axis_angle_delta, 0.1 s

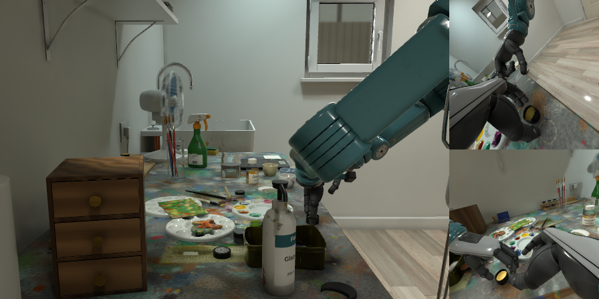R 472 12 833, -24 78 -58, 96 30 0, 31, tips 15 15 125, 15 78 126, 6 44 74. L 448 83 782, 8 -9 -99, -62 78 -12, 54, tips 15 -12 125, 24 -81 126, 6 -81 125. Camera -105 931 1122, 71 -69 -17, -70 -72 0

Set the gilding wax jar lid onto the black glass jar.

right position: -0.1 0.3 -0.2; gripper: 3.0; thumb: 0.0 0.0 0.0; index: 0.0 0.0 0.0; middle: 0.0 0.0 0.0
left position: 0.1 0.3 2.6; rotation: -0.70 -0.72 0.00 0.5; gripper: 5.5; thumb: 0.0 0.0 0.0; index: 0.0 0.0 0.0; middle: 0.0 0.0 0.0
